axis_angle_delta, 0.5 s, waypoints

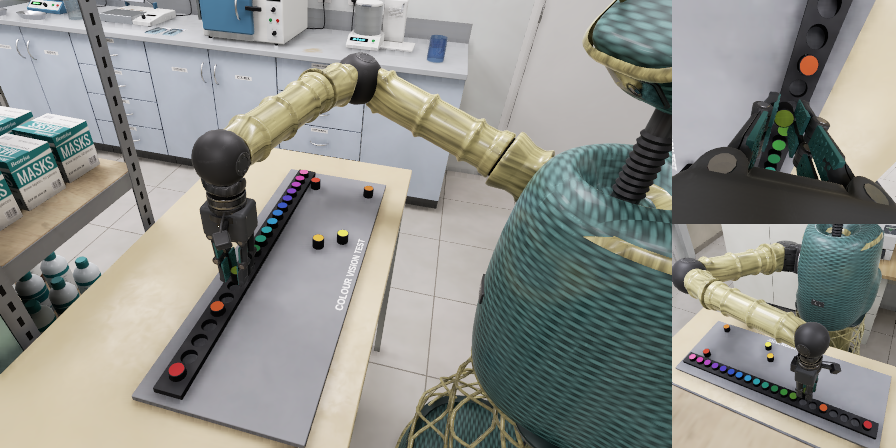R 649 142 938, 0 -1 -100, 100 7 0, 22. Camera 315 646 1486, 22 -77 -60, -95 -31 4

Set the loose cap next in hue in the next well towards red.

position: 1.3 -0.3 -1.8; rotation: -0.13 -0.99 0.06 0.4; gripper: 0.0
